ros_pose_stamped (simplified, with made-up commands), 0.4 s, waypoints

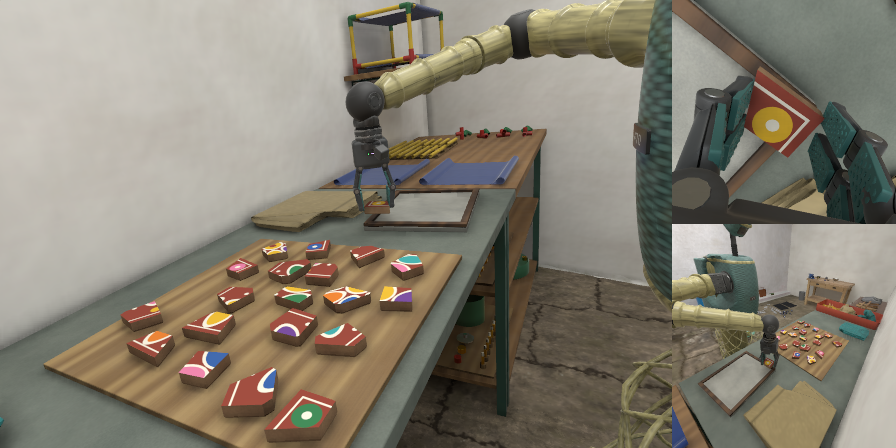R 648 -337 73, 0 0 -100, 92 39 0, 58. Base. Camera 328 579 344, 41 -86 -31, -91 -38 -13
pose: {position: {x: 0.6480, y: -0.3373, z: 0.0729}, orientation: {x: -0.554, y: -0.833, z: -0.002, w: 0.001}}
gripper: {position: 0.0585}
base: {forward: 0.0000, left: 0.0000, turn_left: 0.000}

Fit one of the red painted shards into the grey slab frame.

pose: {position: {x: 0.6347, y: -0.3573, z: 0.0667}, orientation: {x: -0.572, y: -0.821, z: 0.001, w: 0.003}}
gripper: {position: 0.0474}
